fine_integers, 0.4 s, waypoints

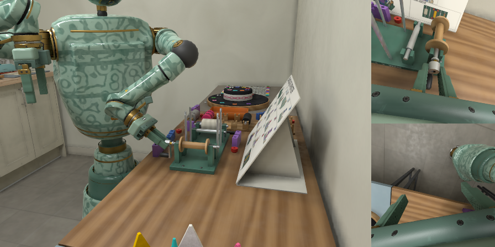R 387 -273 281, 0 0 -100, -96 29 0, 110. L 429 77 76, 59 56 -58, 70 -71 3, 21. Base. Camera 1240 -287 424, -84 46 -30, 49 87 -3
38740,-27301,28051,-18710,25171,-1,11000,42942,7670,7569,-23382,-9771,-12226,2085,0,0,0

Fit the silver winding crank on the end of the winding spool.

38712,-27313,28057,-18708,25171,-3,11000,43256,7932,7577,-23498,-9815,-12216,979,4,4,1
